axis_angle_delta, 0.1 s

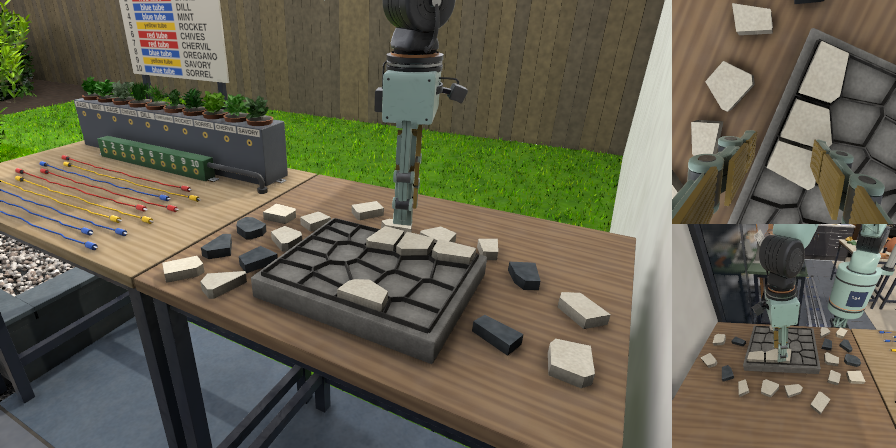R 717 -518 122, 0 0 -100, -96 -27 -1, 64. Camera -16 -826 472, 76 48 -44, 53 -85 -2

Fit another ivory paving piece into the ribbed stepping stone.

position: 3.6 -4.5 -0.9; rotation: 0.00 0.00 1.00 5.0
